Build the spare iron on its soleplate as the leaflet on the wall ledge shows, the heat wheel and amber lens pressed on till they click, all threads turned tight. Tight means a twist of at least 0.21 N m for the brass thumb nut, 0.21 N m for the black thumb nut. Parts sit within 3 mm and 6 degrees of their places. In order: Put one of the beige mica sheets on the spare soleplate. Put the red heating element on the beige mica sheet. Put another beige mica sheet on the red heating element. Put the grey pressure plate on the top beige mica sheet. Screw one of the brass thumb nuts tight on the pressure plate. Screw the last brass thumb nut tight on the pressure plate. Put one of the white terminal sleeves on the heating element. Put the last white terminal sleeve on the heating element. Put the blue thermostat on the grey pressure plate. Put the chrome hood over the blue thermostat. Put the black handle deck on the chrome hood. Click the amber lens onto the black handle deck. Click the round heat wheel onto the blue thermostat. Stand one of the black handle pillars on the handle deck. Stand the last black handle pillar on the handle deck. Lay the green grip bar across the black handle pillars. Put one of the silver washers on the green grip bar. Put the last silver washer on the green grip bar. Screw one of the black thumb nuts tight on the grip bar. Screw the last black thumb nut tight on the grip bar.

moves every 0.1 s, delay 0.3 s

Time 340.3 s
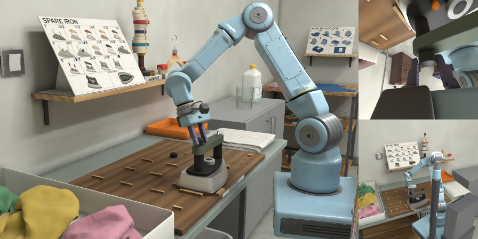C512 R515583535529591472570500571032e562488566

R481501514501494500500
R492501499501494500500
R509500484500494500500
R523500481500495500500
R522500489500495500500
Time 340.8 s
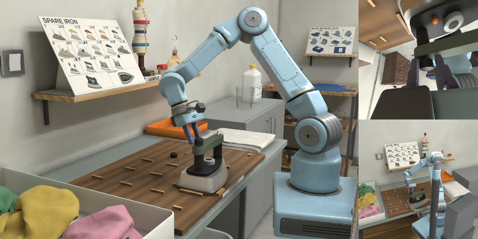C512 R510583540532591475562500578031e559491569

R511499502500494500500
R491500514499494500500
R477500517500495500500
R479500511
R491500498
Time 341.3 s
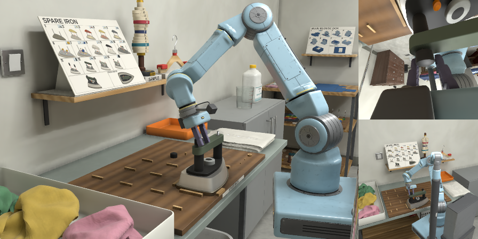C512 R517583536535591478553500585031e562488566

R510500487e503497498
R524500484
R522500491
R510500502
R490500514
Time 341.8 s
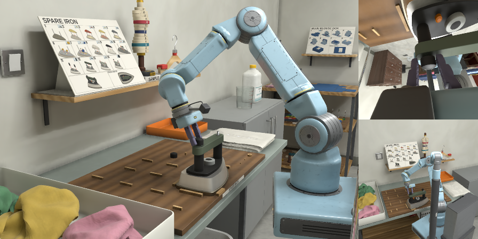C512 R513584537536591480550499587033e558491567

R476500516
R478500511
R491500498500500500500
R510500486
R524500484
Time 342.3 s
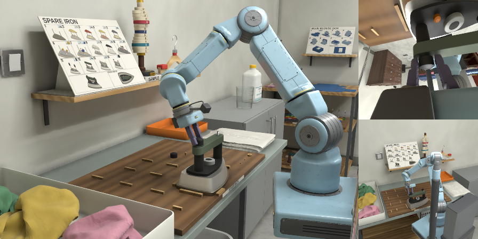C512 R511584539535591480550500587031e559491568

R523499491
R510499503
R489500514e496507510
R475501516
R478501511
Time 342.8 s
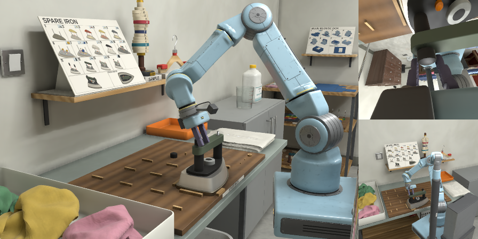C512 R517583535535591480550500587031e561488566

R491500498
R510499486
R524500484
R522500491
R510500503
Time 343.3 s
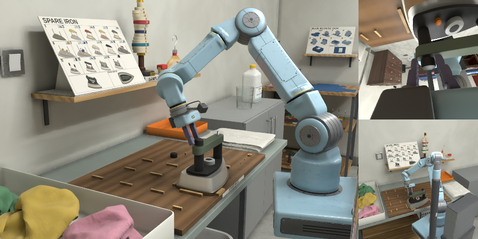C512 R510583538535591480550500587033e557492568

R490500514
R476500516
R477500511
R491500498e492506502
R510500487
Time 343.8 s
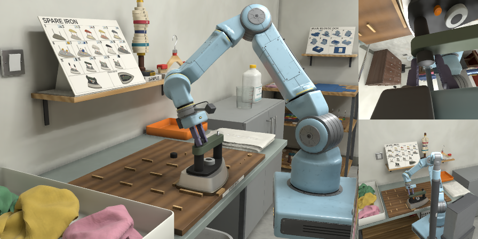C512 R514583537535591480550500587031e560489567

R524500485
R522499491
R510499503
R490500514
R476501516
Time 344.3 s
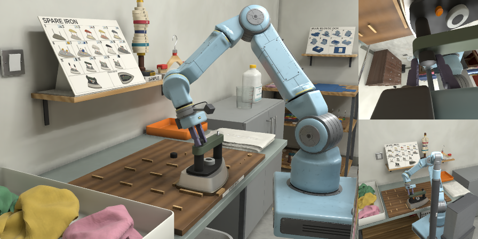C512 R515584536535591480550500587032e560490567

R477501511
R490500499
R510500486
R524500484e513490494
R522499491
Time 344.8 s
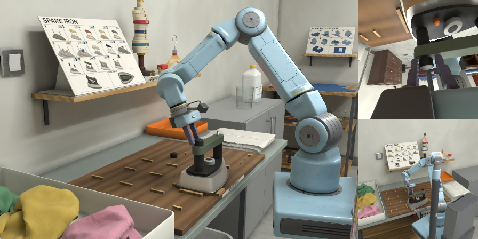C512 R510584539535591479550500587031e557492568

R510499503
R490500513
R476501516
R476501512
R489501499
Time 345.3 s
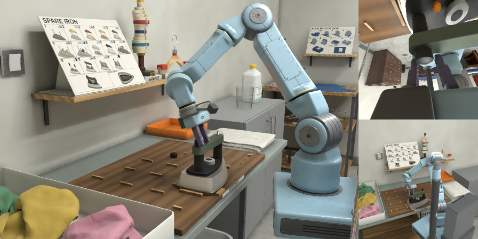C512 R517583536536591480550500587031e562489567

R510500487
R524500484
R523499491
R510500503e507497504
R490501513e496506510
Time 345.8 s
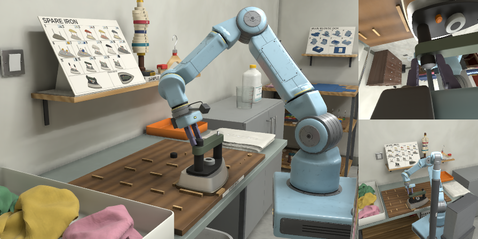C512 R513584537535591480550500587032e558491567

R476500516e487513510
R475501512
R488501500
R510499487
R525500484
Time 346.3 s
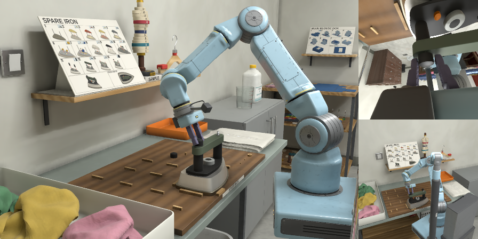C512 R511583539536591479550500587031e559491568

R524500491
R511500502
R495500508
R487500506
R487500506
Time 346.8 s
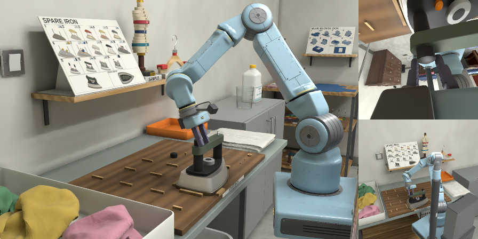C512 R517583535535591480550500587031e561489566

hold
hold
hold
R500500501500500500469
hold
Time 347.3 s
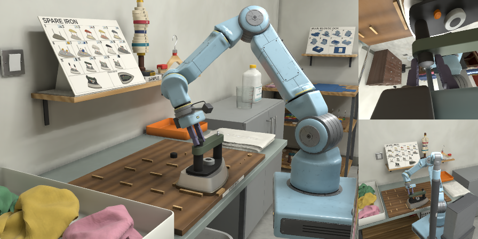C512 R514583537535591480550500587031e559490567

hold
hold
R500500500500501500500
R499500500500509500500
R498500501500517500500e505498504
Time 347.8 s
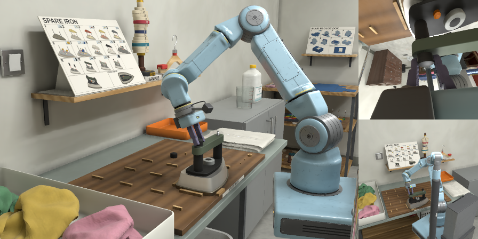C512 R514583537535591480550500587028e559490567

R497500501500521500500
R501500500500494500500
hold
hold
hold
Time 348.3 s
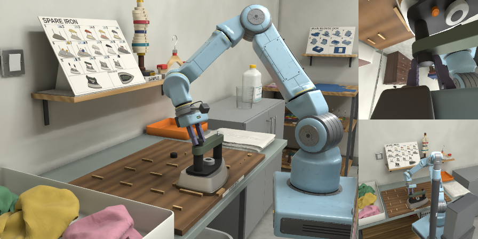C512 R513583538531591473565500576028e561489568

hold
R500500500500502500500
R500500500500504500500
R500500500500504500500
hold
hold
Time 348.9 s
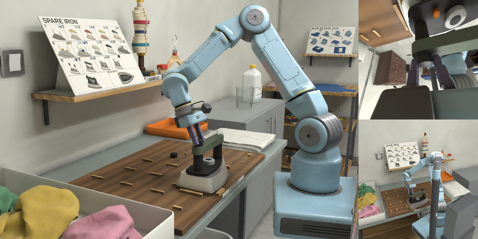C512 R514583538534591477557500582028e560490568

hold
hold
hold
R500500500500501500510
R500500500500501500509
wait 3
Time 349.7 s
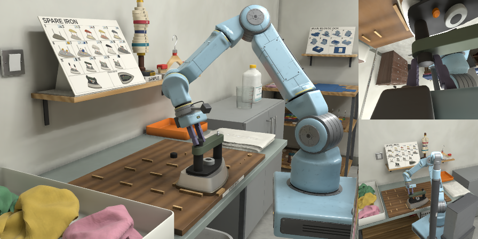C512 R513583538533591476558500581029e560490568

hold
R500486500
R498476504500499500500
R492489530500494500500
R485510559500487500500
R484522567499484500500
R487525559499483500500
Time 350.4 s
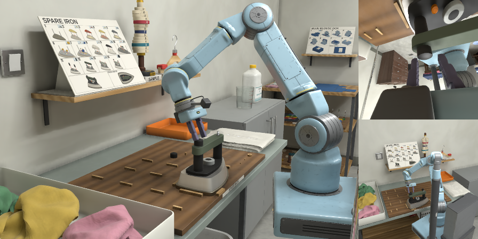C512 R513578538533591476559500581037e563488566

R487528555500482500500e483529526
R487529555501481500500e484530524
R488528555501481500500
R488528554500482500500
R487529554500482500500
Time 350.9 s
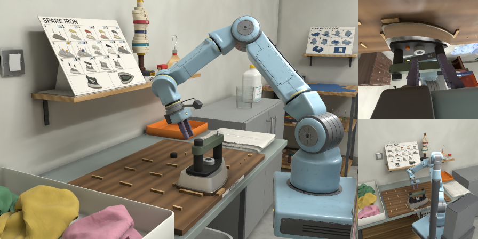C512 R506588569539591485534501594037e556500580

R487529555500482500500
R487529553500483500500
R488527550501484501500e488531515
R489523543501488501500e491528513
R492518533501493500500e492523509
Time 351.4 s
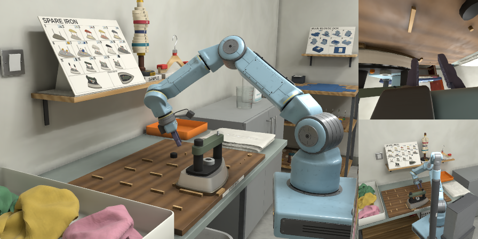C512 R500603600542591499500501600037e548516590

R495511517501496500500
R498504505
hold
hold
hold
